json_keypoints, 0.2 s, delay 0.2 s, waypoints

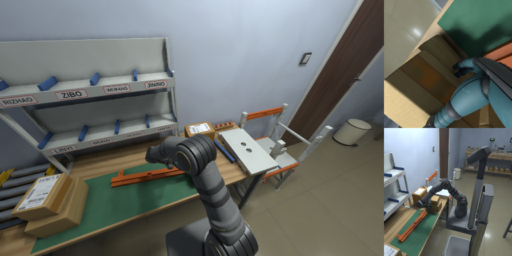R 410 -11 139, -5 -100 -3, 0 3 -100, 81, tips 13 -18 100, 18 102 97, 3 95 102. Base. Camera 21 131 711, 73 -26 -63, -33 -94 0
{"arm": {"points": [416.5, 109.2, 142.2, 410.6, -11.9, 189.3, 410.2, -9.2, 88.7], "thumb": [13.0, -17.6, 100.1], "index": [17.8, 101.8, 96.6], "middle": [3.3, 95.4, 102.5]}, "base": [0.0, 0.0, 0.000]}

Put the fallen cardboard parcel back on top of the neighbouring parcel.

{"arm": {"points": [415.9, 121.8, 144.3, 410.7, 0.2, 190.5, 410.3, 3.7, 89.9], "thumb": [13.2, -16.3, 99.5], "index": [17.8, 95.4, 100.3], "middle": [3.4, 95.5, 102.4]}, "base": [0.0, 0.4, 0.000]}
